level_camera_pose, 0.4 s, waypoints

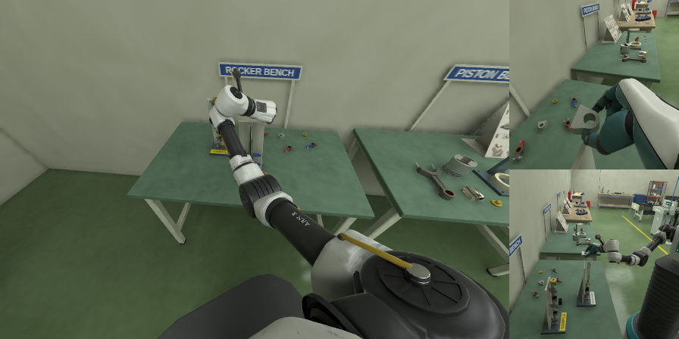R 56 349 655, 13 73 67, 99 -13 -5, 15, tips 14 26 124, 15 68 125, 6 45 63, -10 43 56, -22 42 51. Base. Head -26 44. Camera 703, 1 72 70, 100 -2 0
R514587414513573567599487495015t500500500i500500500m500500500r500500500l500500500 B500500500 E500500

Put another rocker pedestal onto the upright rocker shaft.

R497587410505582557600500491000t502520495i503480494r500499500 E501500
